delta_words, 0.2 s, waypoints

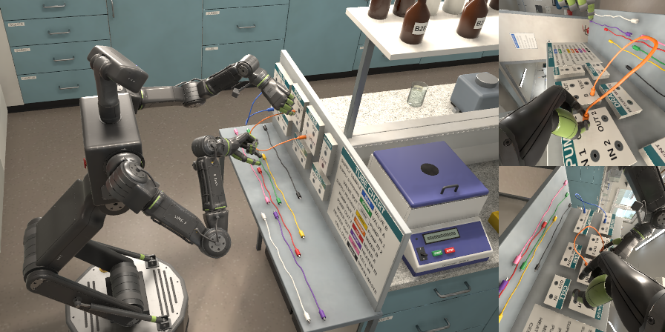R 110 1149 1359, 86 50 -10, 12 -1 99, 11, tips 15 28 125, 15 65 126, 7 44 74, -10 40 66, -21 39 60. L 227 1097 1575, 73 65 24, -31 0 95, 2, tips 15 -35 124, 16 -58 125, 7 -45 62, -10 -42 56, -22 -42 51. Base. Camera 1373, 5 66 75, 100 -7 0

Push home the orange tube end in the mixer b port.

R right 8 down 22 near 51 cw 8 tipleft 2 open 1t500499500i500500500m500500500r500501499l501499500 L right 0 close 2t501487495i502513495m500500500r500501501l501501501 B500501500
